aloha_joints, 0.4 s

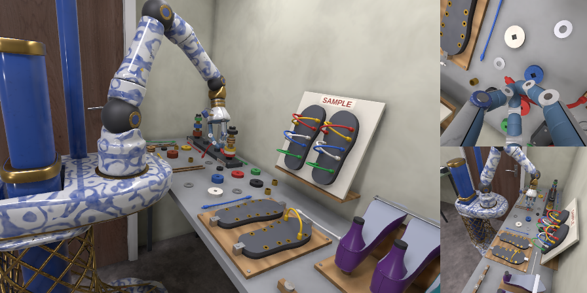R joints -36 20 -22 115 -16 55 -60, 435 33 171, -3 -36 -93, 8 93 -36, 0, tips 0 -1 146, 7 5 149, -6 5 149. Torso joints 534. Base. Camera -55 -769 451, 50 82 -29, 86 -49 9
[-0.632, 0.343, -0.375, 2.006, -0.271, 0.959, -1.048, 0.00, 0.000, -0.001, 0.146, 0.007, 0.005, 0.149, -0.006, 0.005, 0.149, 0.534, 0.000, 0.000, 0.000]

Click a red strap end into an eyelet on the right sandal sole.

[-0.441, 0.360, -0.451, 1.969, -0.121, 0.974, -1.032, 0.44, 0.000, 0.034, 0.116, -0.037, -0.021, 0.098, 0.036, -0.021, 0.098, 0.534, 0.000, 0.000, 0.000]
